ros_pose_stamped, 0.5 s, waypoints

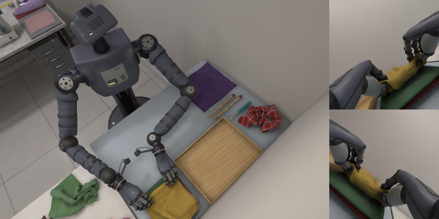R 728 -126 868, 67 36 -65, 57 31 76, 4, tips 15 38 125, 22 56 127, 5 57 127, -13 47 122, -28 49 109. L 705 -9 868, 76 -7 -65, -64 6 -76, 0, tips 15 -38 124, 22 -53 126, 3 -53 127, -13 -47 122, -27 -49 109. Base. Camera 844 -22 1835, -45 17 -88, 47 88 -8
right_pose: {position: {x: 0.7281, y: -0.1260, z: 0.8675}, orientation: {x: 0.465, y: 0.781, z: 0.359, w: 0.214}}
right_gripper: {position: 0.0039}
right_thumb: {thumb_x: 0.0151, thumb_y: 0.0379, thumb_z: 0.1248}
right_index: {index_x: 0.0224, index_y: 0.0560, index_z: 0.1272}
right_middle: {middle_x: 0.0047, middle_y: 0.0575, middle_z: 0.1272}
right_ring: {ring_x: -0.0126, ring_y: 0.0467, ring_z: 0.1220}
right_little: {little_x: -0.0281, little_y: 0.0490, little_z: 0.1087}
left_pose: {position: {x: 0.7046, y: -0.0089, z: 0.8685}, orientation: {x: -0.612, y: 0.670, z: -0.311, w: 0.283}}
left_gripper: {position: 0.0002}
left_thumb: {thumb_x: 0.0150, thumb_y: -0.0381, thumb_z: 0.1244}
left_index: {index_x: 0.0217, index_y: -0.0530, index_z: 0.1265}
left_middle: {middle_x: 0.0026, middle_y: -0.0535, middle_z: 0.1266}
left_ring: {ring_x: -0.0128, ring_y: -0.0474, ring_z: 0.1220}
left_little: {little_x: -0.0272, little_y: -0.0491, little_z: 0.1094}
base: {forward: 0.0000, left: 0.0000, turn_left: 0.000}

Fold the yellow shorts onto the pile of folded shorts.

right_pose: {position: {x: 0.7060, y: -0.1321, z: 0.8509}, orientation: {x: 0.464, y: 0.779, z: 0.362, w: 0.216}}
right_gripper: {position: 0.0000}
right_thumb: {thumb_x: 0.0197, thumb_y: 0.0756, thumb_z: 0.1039}
right_index: {index_x: 0.0184, index_y: 0.0283, index_z: 0.1141}
right_middle: {middle_x: 0.0050, middle_y: 0.0426, middle_z: 0.1196}
right_ring: {ring_x: -0.0126, ring_y: 0.0466, ring_z: 0.1220}
right_little: {little_x: -0.0279, little_y: 0.0489, little_z: 0.1087}
left_pose: {position: {x: 0.6827, y: -0.0145, z: 0.8513}, orientation: {x: -0.611, y: 0.670, z: -0.310, w: 0.286}}
left_gripper: {position: 0.0000}
left_thumb: {thumb_x: 0.0204, thumb_y: -0.0742, thumb_z: 0.1053}
left_index: {index_x: 0.0183, index_y: -0.0280, index_z: 0.1145}
left_middle: {middle_x: 0.0047, middle_y: -0.0404, middle_z: 0.1196}
left_ring: {ring_x: -0.0125, ring_y: -0.0476, ring_z: 0.1213}
left_little: {little_x: -0.0271, little_y: -0.0494, little_z: 0.1094}
